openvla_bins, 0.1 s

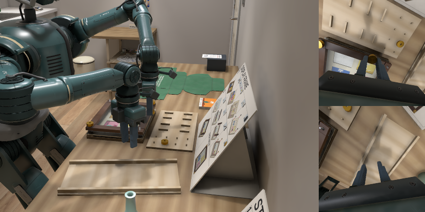R -90 104 977, 0 92 40, 66 30 -69, 32. L -35 16 1200, 0 92 39, -1 39 -92, 24. Base. Camera 588, 0 -92 -40

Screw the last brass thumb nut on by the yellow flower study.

139 123 142 128 100 116 74 118 122 142 129 109 120 28 128 128 128
